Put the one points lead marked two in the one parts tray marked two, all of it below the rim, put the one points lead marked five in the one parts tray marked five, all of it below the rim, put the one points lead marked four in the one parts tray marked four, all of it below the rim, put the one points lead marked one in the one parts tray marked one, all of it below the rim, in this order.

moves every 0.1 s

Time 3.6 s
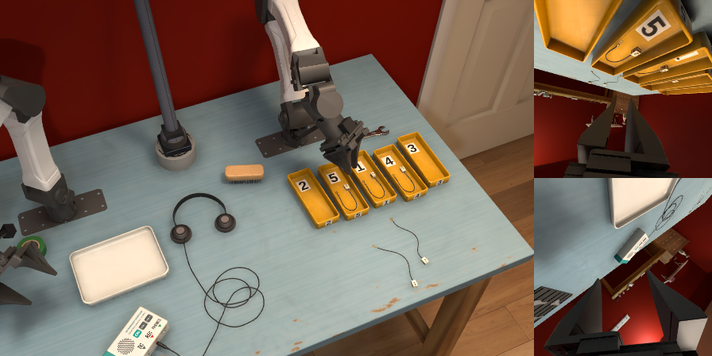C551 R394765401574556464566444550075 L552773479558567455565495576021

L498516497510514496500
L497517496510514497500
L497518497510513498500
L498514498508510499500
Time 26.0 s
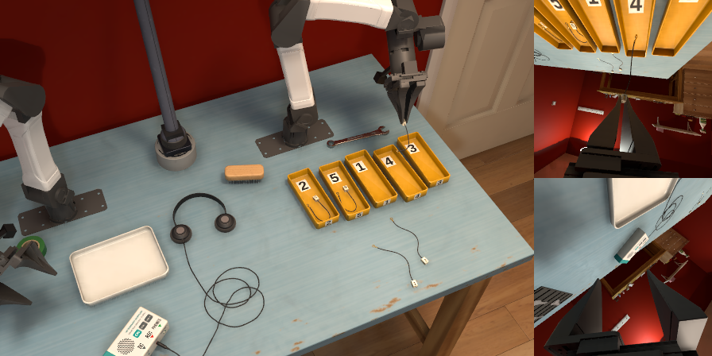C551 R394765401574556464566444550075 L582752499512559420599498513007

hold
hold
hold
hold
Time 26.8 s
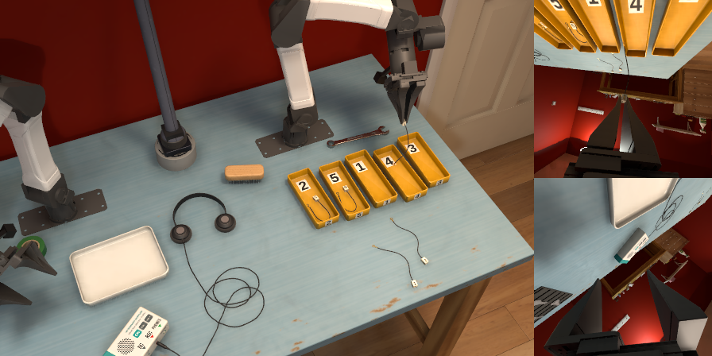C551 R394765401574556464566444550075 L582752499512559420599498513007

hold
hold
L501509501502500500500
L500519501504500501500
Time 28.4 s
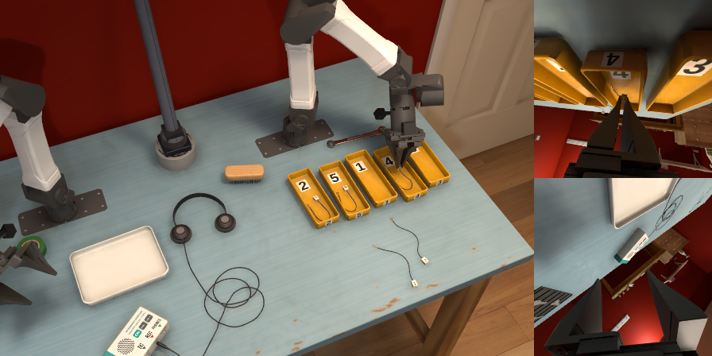C551 R394765401574556464566444550075 L584788495508578438599499512007

L501511502
L500505501500500500500
hold
hold
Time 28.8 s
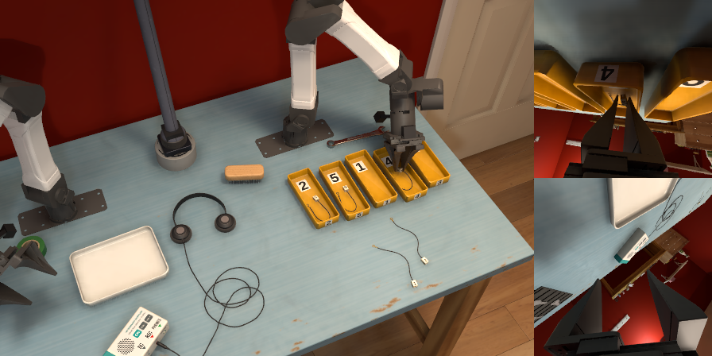C551 R394765401574556464566444550075 L585790495508578438599499512016

hold
hold
L501491500498500500500
L501480499495500499500
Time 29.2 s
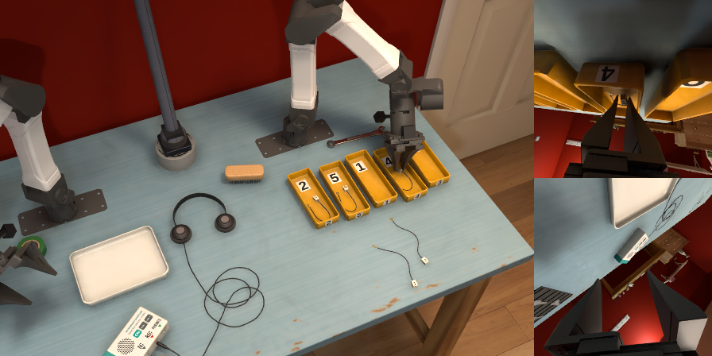C551 R394765401574556464566444550075 L584790495508578437599500512016

L502468494492500499500
L502463486490499498510
L501471469491499498500
L499483455492498499500
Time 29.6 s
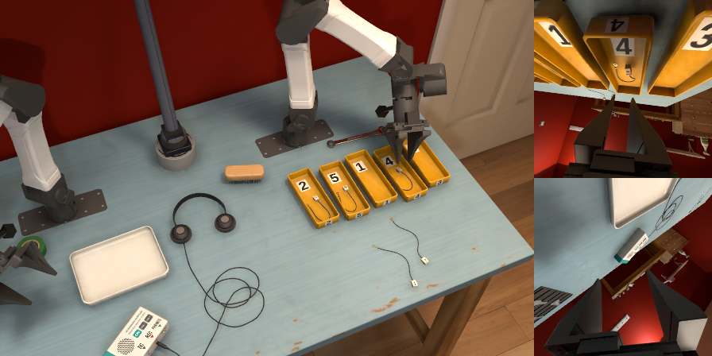C551 R394765401574556464566444550075 L585778489510570429599499513026

L497491446493499499500
L496494445494498499500
L497494443494498499500
L499494444494497499500
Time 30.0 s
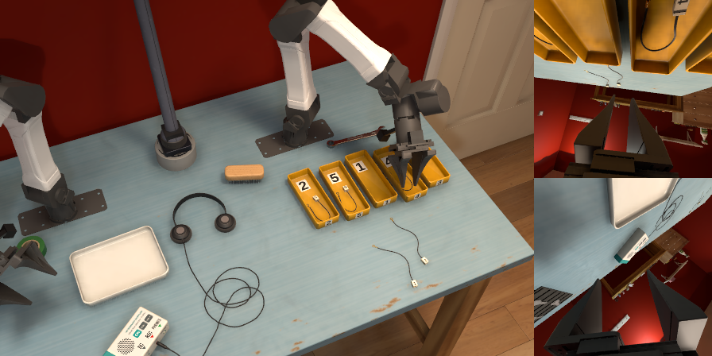C551 R394765401574556464566444550075 L584775468512563423599499515026

L499496445496497500500
L499498445497498500500
L499501444500498500500
L499506445503498501500
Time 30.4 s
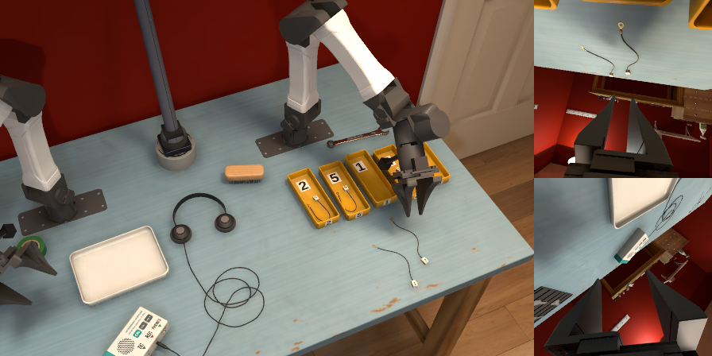C551 R394765401574556464566444550075 L584774449515560421598500518026

L499510444507498502500
L499514448509498502500
L499515452510499502500
L498515458510499503500
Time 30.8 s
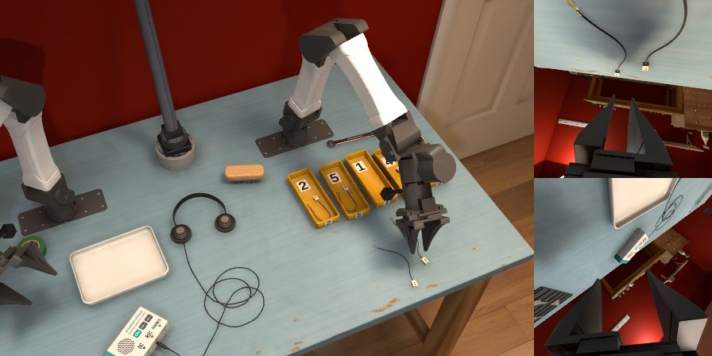C551 R394765401574556464566444550075 L584778426516568429598500521026

L498512468508499502500
L497509480506499502500
L497506490
hold
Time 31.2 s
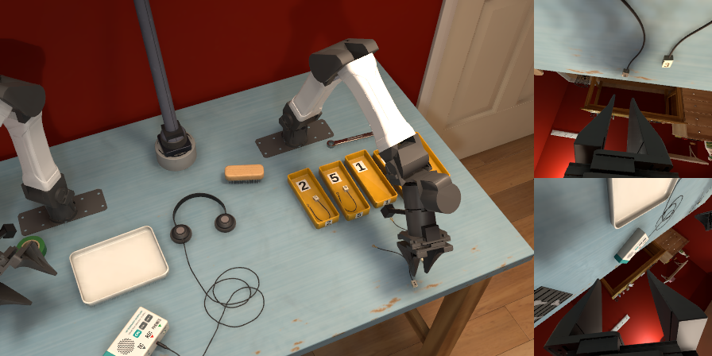C551 R394765401574556464566444550075 L583781417515574435597501522026

hold
hold
L499508500501501500500
L499514501501502500500
L498519502500502500500
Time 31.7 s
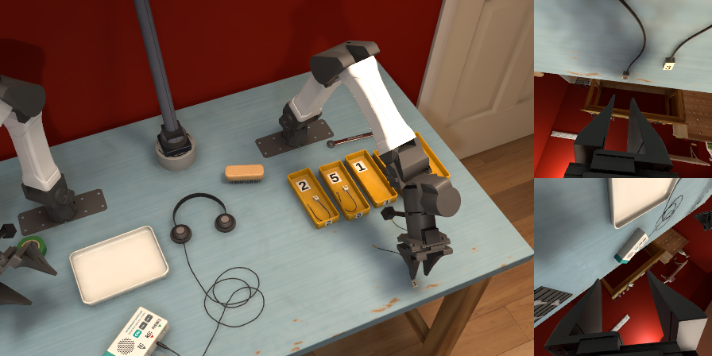C551 R394765401574556464566444550075 L583783417514574435598500522026

L496520501500503500500
L497519501
L498517500
L498514500
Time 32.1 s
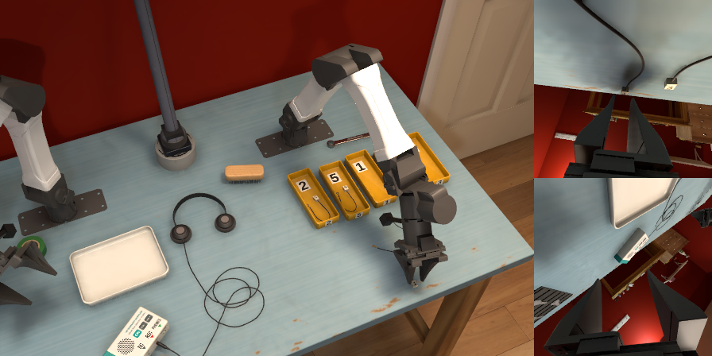C551 R394765401574556464566444550075 L582790417513574434598500519026

L500511501
L500508501
hold
hold
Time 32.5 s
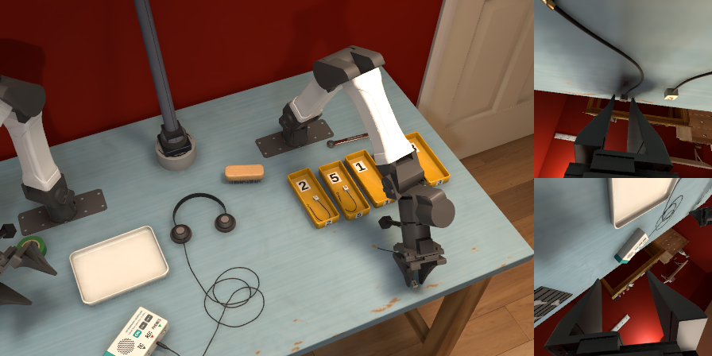C551 R394765401574556464566444550075 L583792417513574434598500519026

L499503501501500501495
hold
L499503500501500500495
hold
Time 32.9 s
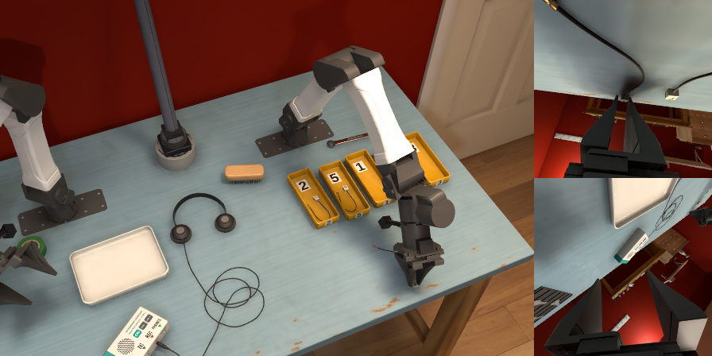C551 R394765401574556464566444550075 L582792417513574434598500519016

L501503501500500500495
hold
L499504500501500500497
L499504501
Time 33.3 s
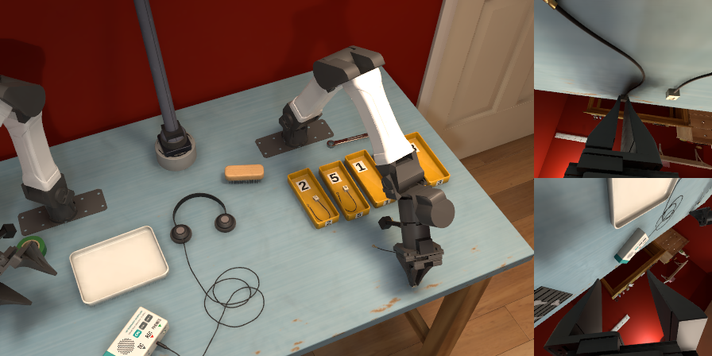C551 R394765401574556464566444550075 L582792417512574434598500519009

L501503502501500500497
hold
hold
hold
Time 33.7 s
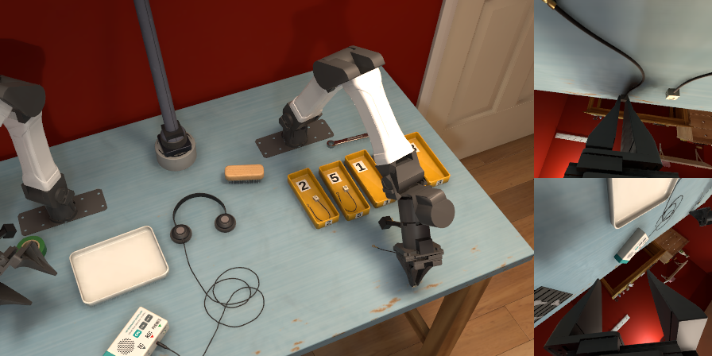C551 R394765401574556464566444550075 L582792417513574434598500519009

L499493502
L497482504
L494466508498499500500
L491454511495499499500
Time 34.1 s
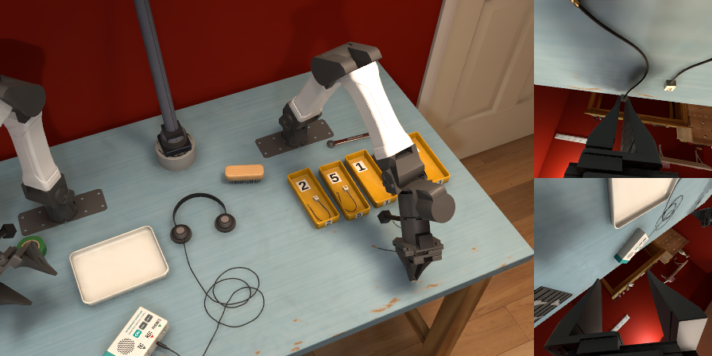C551 R394765401574556464566444550075 L581787419512574434598501519009

L488447513491499497500
L486447517489499497500
L484449521489499497500
L481450523490500497500
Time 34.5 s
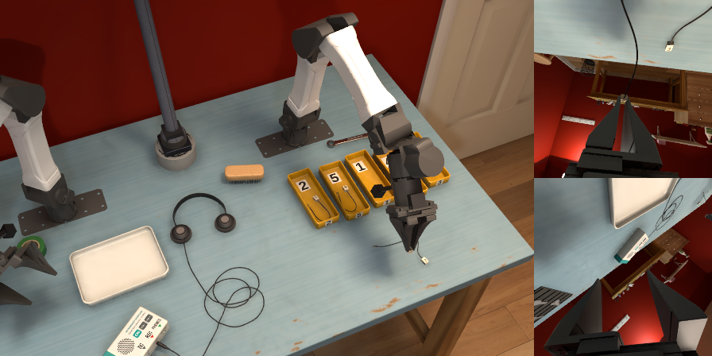C551 R394765401574556464566444550075 L576766424516564425598499520009

L482451530490499498500
L484457538492499499500
L486474544496499499500
L486490549
